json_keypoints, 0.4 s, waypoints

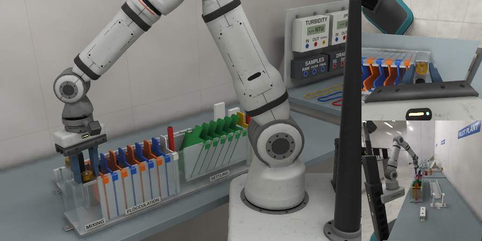R 510 61 963, 0 0 -100, 65 76 0, 37. Base. Camera 138 931 1422, 14 -93 -35, -99 -13 -7
{"arm": {"points": [509.6, 61.8, 1083.2, 491.5, 39.6, 963.2, 528.8, 83.0, 963.2]}, "base": [0.0, 0.0, 0.000]}

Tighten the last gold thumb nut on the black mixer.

{"arm": {"points": [509.6, 62.1, 1084.1, 516.9, 33.8, 964.2, 503.9, 89.5, 963.9]}}
